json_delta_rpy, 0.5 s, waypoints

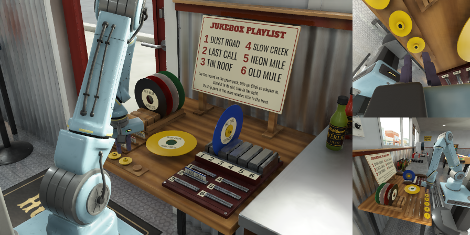R 361 225 65, 1 0 -100, 93 -38 1, 21. Base. Camera -250 -561 647, 67 60 -44, 65 -76 -3

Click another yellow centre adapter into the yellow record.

{"arm": {"position": {"x": 4.5, "y": 0.9, "z": -36.2}, "rotation": {"roll": -0.1, "pitch": 0.6, "yaw": -0.1}}, "base": {"forward": 0.0, "left": -0.1, "turn_left": 0.0}}
